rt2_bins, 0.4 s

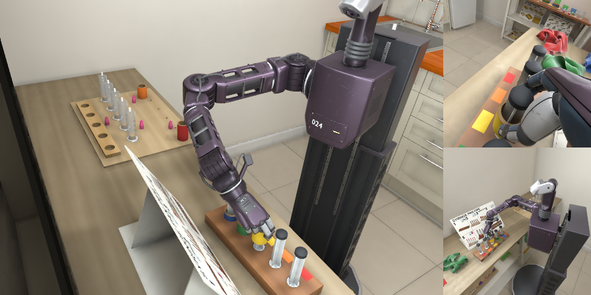R 445 37 103, -38 8 -92, 21 98 0, 34, tips 13 16 104, 19 62 105, 5 63 105, -9 36 47, -19 35 42. Base. Camera 1004 369 765, -63 -54 -56, -68 73 6

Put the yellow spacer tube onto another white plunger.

0 128 128 111 128 128 128 194 128 128 128 128 128 128 128 128 128 128 128 128 128 128 128 128 128 128
